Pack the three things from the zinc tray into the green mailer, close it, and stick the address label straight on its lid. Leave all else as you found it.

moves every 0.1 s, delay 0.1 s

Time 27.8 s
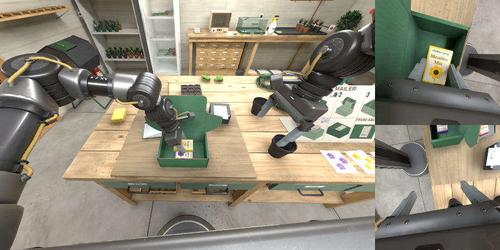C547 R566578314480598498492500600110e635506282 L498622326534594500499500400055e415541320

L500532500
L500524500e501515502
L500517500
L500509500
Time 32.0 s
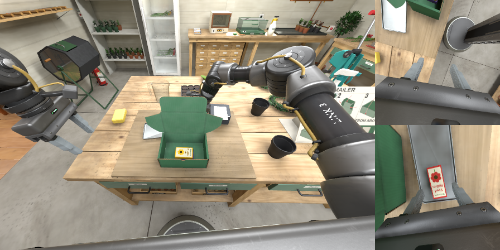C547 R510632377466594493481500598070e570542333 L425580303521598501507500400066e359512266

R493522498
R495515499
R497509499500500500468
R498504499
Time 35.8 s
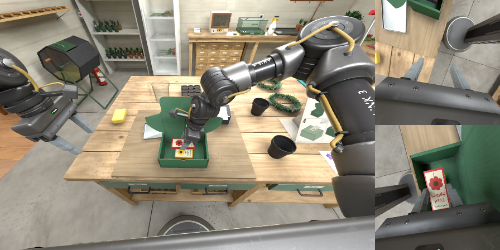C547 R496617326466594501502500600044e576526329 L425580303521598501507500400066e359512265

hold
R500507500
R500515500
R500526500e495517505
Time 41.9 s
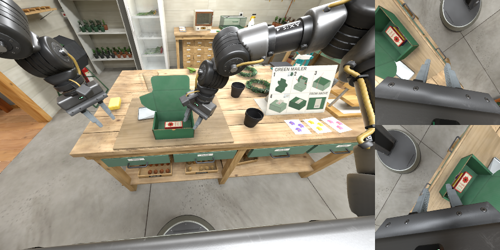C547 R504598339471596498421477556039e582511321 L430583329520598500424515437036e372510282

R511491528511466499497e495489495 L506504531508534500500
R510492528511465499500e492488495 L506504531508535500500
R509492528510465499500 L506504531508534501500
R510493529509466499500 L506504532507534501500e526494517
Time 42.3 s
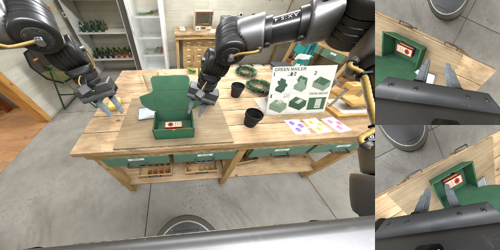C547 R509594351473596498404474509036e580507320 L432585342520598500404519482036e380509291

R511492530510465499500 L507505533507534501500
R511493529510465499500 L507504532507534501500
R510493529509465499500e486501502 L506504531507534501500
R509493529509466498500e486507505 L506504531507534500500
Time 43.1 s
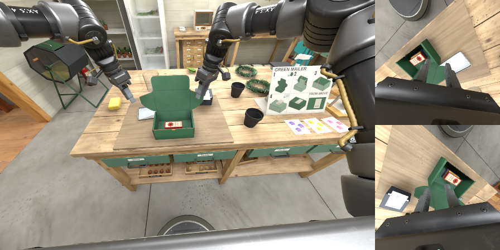C547 R517589375479598498443486419036e568508321 L437589368518598500433512573036e403510306

R509501529508465498500e474516507 L506504532507534501500e536516519
R507504528507466498500e471516506 L506504530507533501500e539516518
R505507526507468499500e473516505 L506504528506531501500
R503507520505475499500e481514504 L504503521505523500500
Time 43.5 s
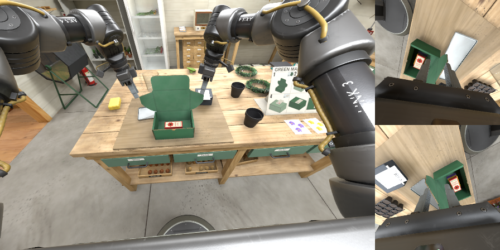C547 R520590387481598498487495401036e558514324 L439591381517598501474504597036e418516314

R503504512503485499500 L503501513503514500500
R502501505502493499500 L501500506502507500500
R500500501
hold
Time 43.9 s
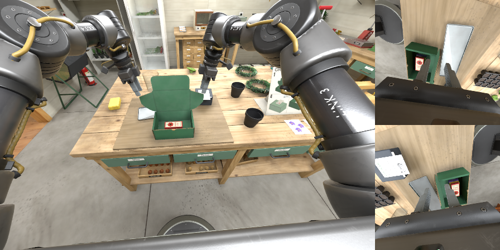C547 R521592392483599498507499400036e552519325 L441591386517598501493500600036e427519317

R500500500500500500500
hold
hold
R499502500 L501502500
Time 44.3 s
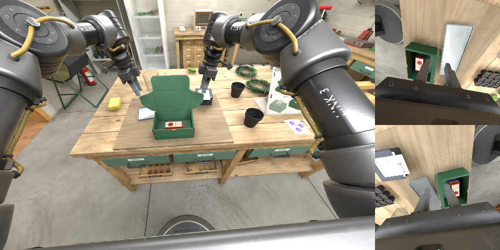C547 R521592392483599498507500400036e552519325 L441591386518598501493500600036e426519316

R499505500500500500493 L501505500500500500493
R498511501 L502511501
R498515501500500500488e500513505 L502515502500500500489
R497517501 L502517502
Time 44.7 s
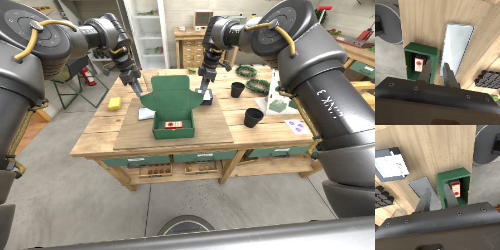C547 R520595392483599498507500400026e552520326 L441595386518598501493500600024e426521317

R497515501 L502516502
R498511501 L502511501
R499506500501500501476 L502506500500500500476
R500503499
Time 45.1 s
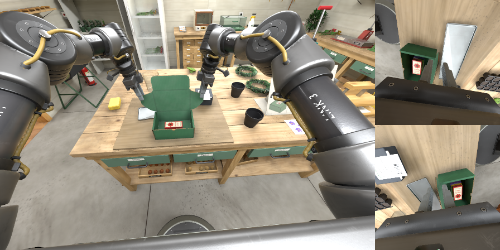C547 R519600393483599498507500400017e551525327 L442600387518598501493500600017e426524318

R501501499500500500500
R500500500
hold
L500500500
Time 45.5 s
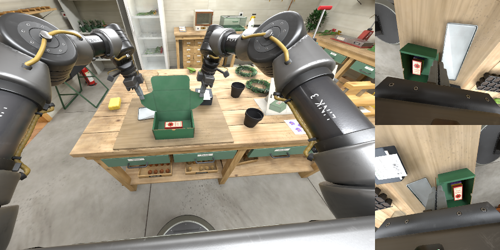C547 R519601393482598499507500400002e552525328 L442601387518598501493500600002e426525319

hold
hold
R500500498500504500500 L501500498500496500500
R500500495500510500500e508500501 L501500495500491500500e492502499
R499501491500518500500 L502501491500483500500
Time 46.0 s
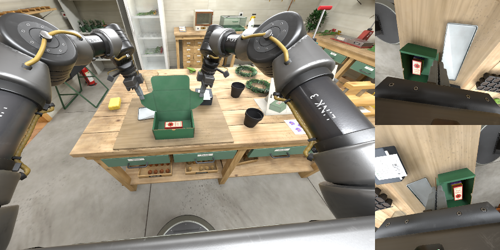C547 R519601392482598499506500400002e552525328 L442601387517598501491500600002e426525318

R499501487500524500500 L503501487500476500500
R497501485501528500500 L505501485500472500500
R496501485501528500500 L507501485501472500500
R494502485501528501500 L508502486502472499500
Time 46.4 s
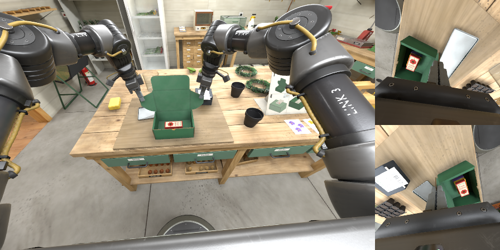C547 R519600388483598506475501403002e561523328 L443600382515599508461499592002e415524317

R493502485502529501500 L509502486502472499500e478499493
R491502485503529502500 L511502487503472498500
R490503486504528502500 L511503487504472498500
R489504486504528503500e505501500 L512503487505472498500
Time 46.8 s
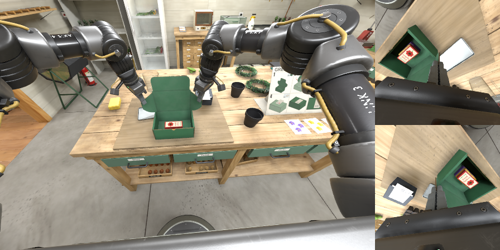C547 R516601382486598516438504421002e570523328 L446601377511598517428496569002e405524313

R489504486505527503500 L513504488505473497500
R488505486505527504500 L514505489506473497500
R488506487506527505500 L514505489507473496500e503500501
R488507487508526505500 L514507490509474496500e506499502
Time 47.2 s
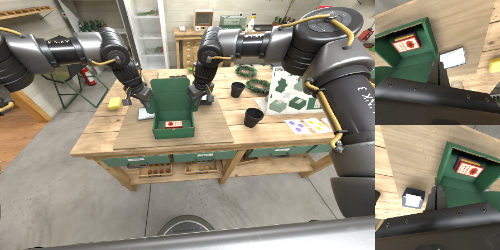C547 R512602376491595529412506452002e571523328 L452602372505596529407494535002e403526313

R488508487509525506500 L513508490511476495500e506502503
R490510488511520506500e487502501 L511509490512480495500e507502504
R492511489512514505500e486499500 L509511490513485496500e510497503
R496514489515508504500e485497499 L505514489515492498500e510499503
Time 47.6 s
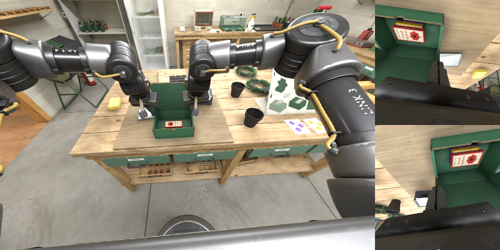C547 R507605371496589545401502486002e567525329 L457605368498589545400498501002e405526314

R499515489516503502500e482497498 L502515489516497500500
R501517489517501501500e479504500 L501517489517499501500
R501517491518501501500e472510501 L501517491518500502500
R501518493518500501500e463511499 L500518493517500502500e530511511
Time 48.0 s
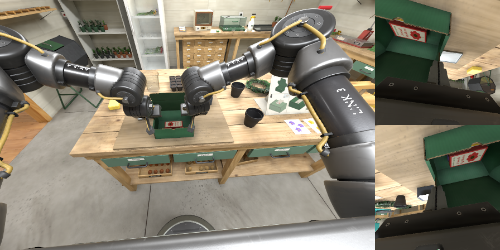C547 R507611367496576565400500493002e559525329 L458611364495576565400500493002e409527316

R501517494516500501500e455509495 L501517494516500501500e540507511
R501512495512500501500e459506494 L500512495512500501500e539503507
R500508496508500500500e470504494 L500508497507500501500e530503505
Re484502496 L500503499503500501500e515501502
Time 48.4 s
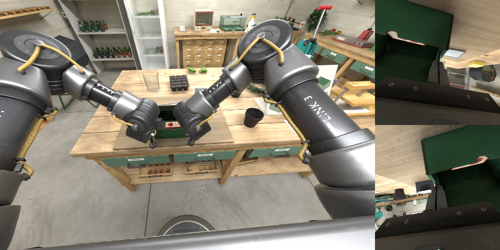C547 R507617365494558581400500493002e543528327 L458617361494559581400500493002e423531320

hold
hold
R500500500500500500520
hold
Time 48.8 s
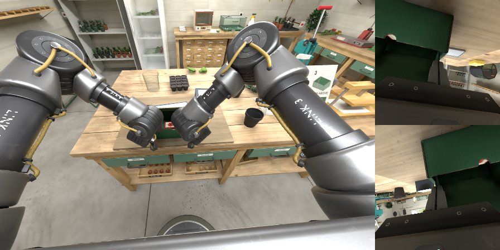C547 R507618364494556583400500493002e539529326 L458618361494556583400500493002e427531321

hold
R500500500
R500499499
R501496495
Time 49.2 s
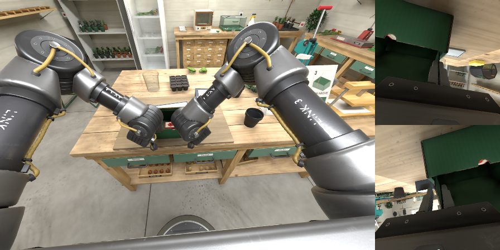C547 R507618364494556583400500493022e539529326 L458618361494556582400500493002e427531321

R502492489499500501500e493487494
R503488485497499507500e507482496
R504487484495498515506e530482502
R507489488492497523500
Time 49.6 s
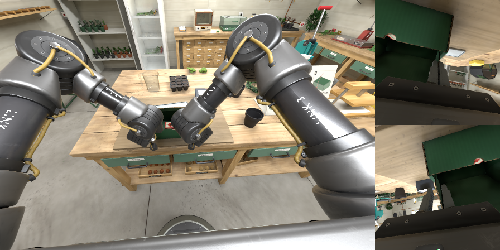C547 R507615361492557582400496493022e539525325 L459618361494556582400499493002e427531321

R508491492490497528508
R508492496489497530500
R508492497490497530504
R508489498489496530500
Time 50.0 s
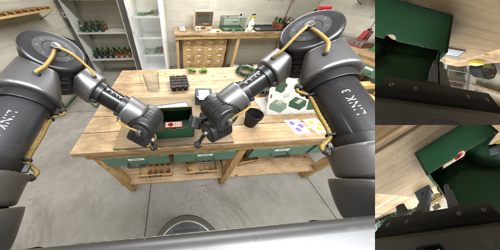C547 R510612356468560573408461492032e575527329 L458618361494556582400499493002e427531321

R508487498488496532500e607564467
R508485500487495533500e584553463
R508485500486494532500
R507484501483493530500
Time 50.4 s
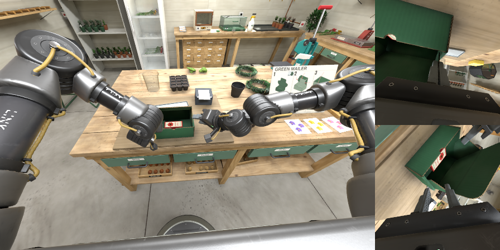C547 R512607356441552561433425499036e616549319 L458618361494556582400499493002e427531321

R506485501480492528500
R504485501478492526500
R502485501476491525500
R498485501475489523500
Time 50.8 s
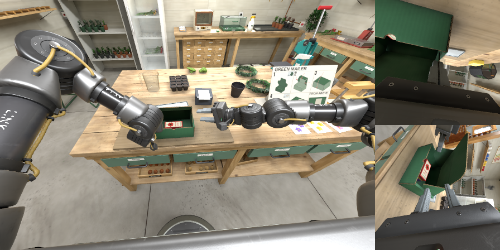C547 R515601356418538542466408518036e630557308 L458618361494556582400499493002e427531321

R496485502474488521500e497509502
R493485502474487519500e492508507
R491486501475487517500
R488488501478489514500
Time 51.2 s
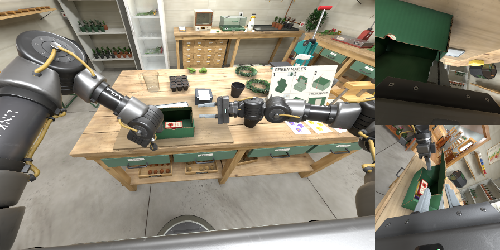C547 R513595357404522517489413548036e630561308 L458618361494556582400499493002e427531321

R485489501482491512492
R480493501488494508500
R477498500494497504494
R479500500
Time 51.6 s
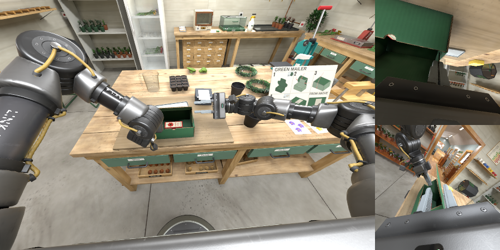C547 R507591357400507500495427568028e623567313 L458618361494556582400499493002e427531321

R485500500500500500474
R492500499
hold
hold
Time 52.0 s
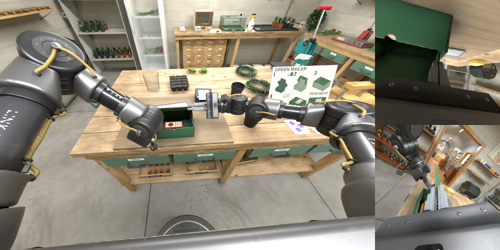C547 R501591357400506499495428569003e619569316 L458618361494556582400499493002e427531321

hold
hold
L500500499500500500520
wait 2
L500500500
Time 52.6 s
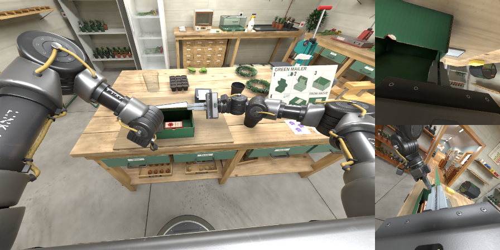C547 R501591357400506499495428569002e619569316 L458618361494556582400500493010e428531321

hold
hold
L500499498
L501495493e514488498
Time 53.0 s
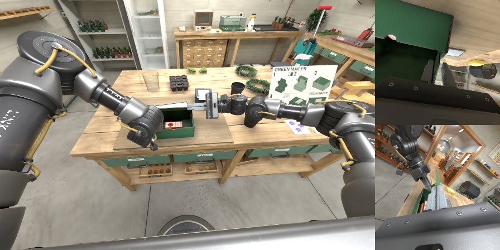C547 R501591357400506499495428569002e618569316 L458618361494556582400500493022e427532321

R499501500501500500500 L500490487499500498503e523476493
R500502499505500501500 L497485481497497495500e518465489
R500505497511500501500 L490485480493494490513e492466486
R499508495519500502500 L482488486488490483500e445476484
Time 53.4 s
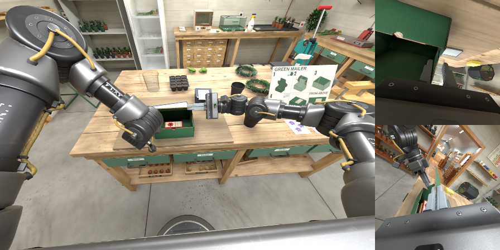C547 R501591357400506499495425566002e618569316 L458614355495559581401504490032e433523319

R499510494526500502500 L476491493485486477510e408492481
R499512495530500502500 L476493498483484475500
R499512496531500502500 L480493501482483475510
R500513497531500503500e497505501 L487493503481482477500
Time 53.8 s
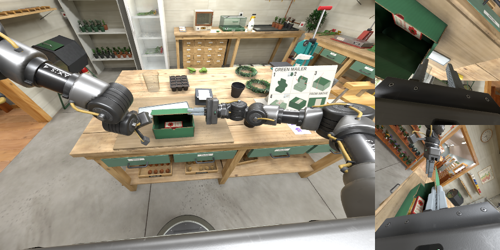C547 R501596354400503500497406535002e620571315 L449610352500575566410529467052e407517311

R501513498531501503500 L492493505480480480510
R501513500531501502500 L496494507479478482500
R500513502531500502500 L499494509479478483511
R500513503531500502500 L502494510478478485500
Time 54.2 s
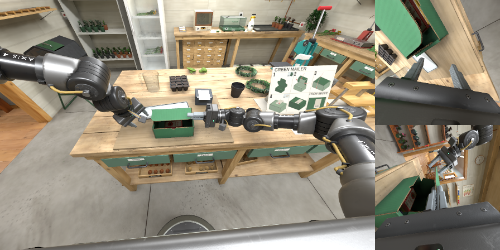C547 R501601354400499502501400492002e618574316 L446608355508590544435538434072e390518304

R500512504531500502500 L504494510477477486510
R500512505531500502500 L508494510477476487500
R499512506530500502500e489504506 L511493511478477487511
R499511508530501502500 L512493511479478488500
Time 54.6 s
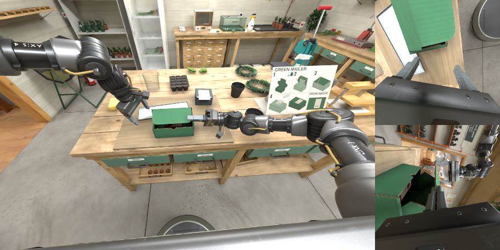C547 R501606355400496500504413451002e615577317 L448605359516597517468522408093e392520306

R499509507526501502500 L515494511480480489509
R499503503512500501500 L518495510482481490500
R500498499497500500500 L523496509485484491500
R500495496488500499500 L530498508488488493500
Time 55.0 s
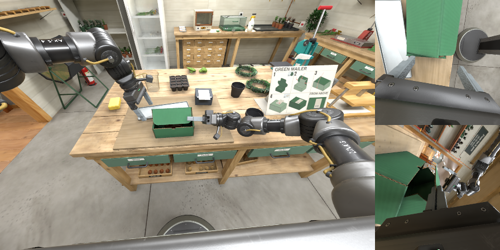C547 R501609357400494499506428430002e611579318 L455603363530595497498498400106e400524311

R500495495487500499500 L536500506492492496500
R500496496489500499500 L544502505e535504512
R501498497493500499500 L550503504e536503510
L552505503500500500500e539504509
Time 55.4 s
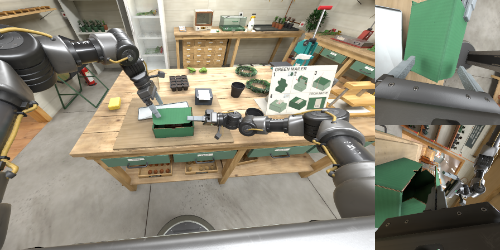C547 R501607356400495500504418443002e613578317 L471603366535593491507488401106e412527317

R500500500 L548505503500500499496
R500500501500500500500 L540505502
L531505500501500500486
L517505497
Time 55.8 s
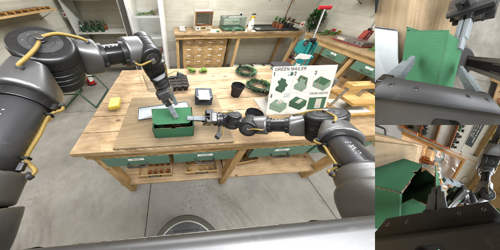C547 R500607356400495500504417445002e613578317 L489605367535593491507487401106e428529320

L506505495500500500484
L500504496
L499503498
L500502498
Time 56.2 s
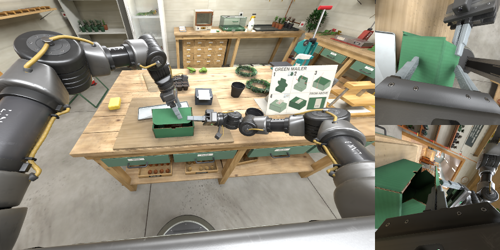C547 R501607356400495500504417445002e613578317 L492606366535593491507488401089e430531321

hold
hold
R500498499501500500510
R500498499501500500511
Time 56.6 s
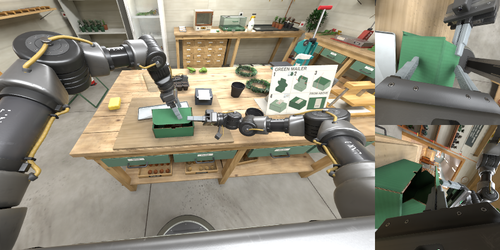C547 R501607356400495500504417445002e613578317 L492606366535593491507488401090e430531321

R501497499
R501497499501500500507
R500498498
R501499499
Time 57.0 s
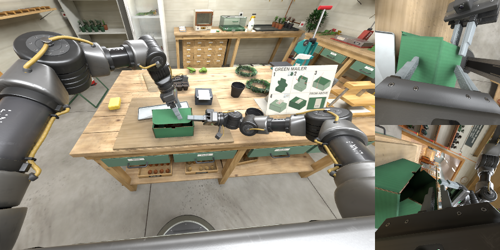C547 R501606355400495500504417444016e614577317 L492607365535593491507488401090e430531321

R506500499
R512500500501500499500
R520500504502500497500
R526500511506499494500
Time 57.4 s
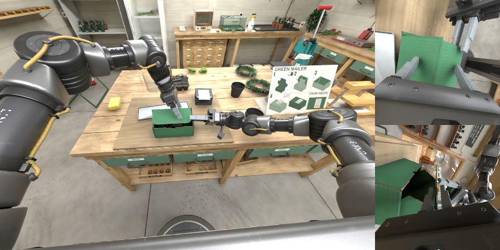C547 R504606355400496500503418443016e616577316 L492607365535593491507488401090e430531321

R524501525513497486500
R518500541521496479500e488452516
R509500549525494475500
R502502551525492473500
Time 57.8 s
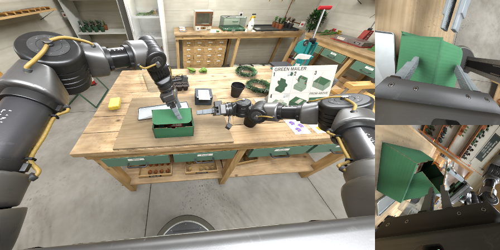C547 R513607367402517497490433427016e616566318 L492607365535593491507487401090e429532321

R494505550524490473500
R488507549524488473500
R479513543523485473500e427477521
R473517537522484473500e421488517
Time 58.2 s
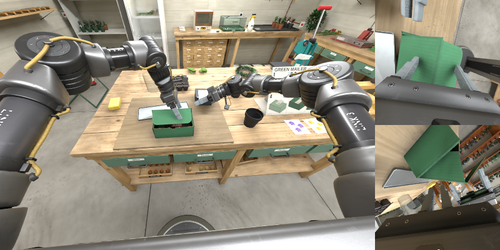C547 R511609388415553495484467407016e596548328 L492607365535593491507487401089e429531321

R467522526519483474500e416498512
R465523519517483475500e413505505
R470520511513486481500e428512500
R479514507509491487500e451512496
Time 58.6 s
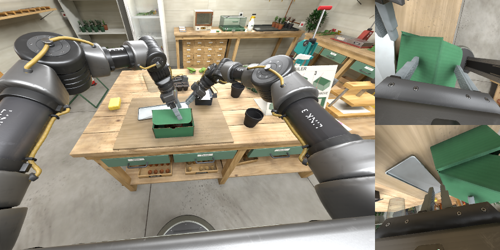C547 R498617398440580495502495400016e563546333 L492607365535593491507487401090e430531321

R490508503504496493500
hold
R500501500
hold
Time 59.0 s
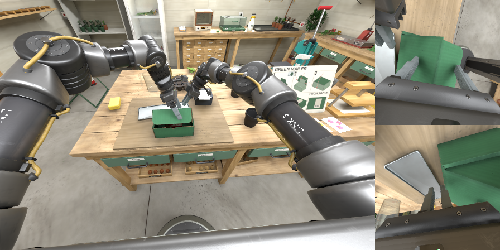C547 R495619399447585496507500400016e550550332 L492607365535593491507487401089e430531321

hold
R499504501
R499509501
R498516502
R499519504
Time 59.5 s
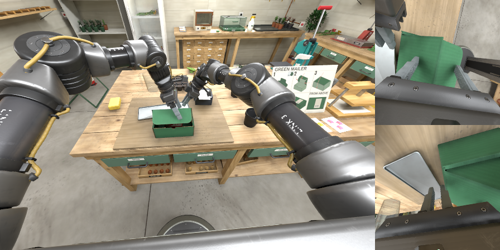C547 R494620399447585496507500400016e549551332 L492607365535593491507487401089e430531321

R499517501
R499512497
R500506495
R501503496e502497500 L500500501501500500497
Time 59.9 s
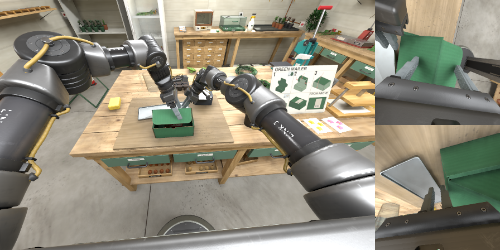C547 R494627399447585496507500400016e547558332 L492607365535593490507487401090e430531321

Re500499500 L500502501503500500500
L499504502506500500489
L498506504510500501500
L497507505514500501490
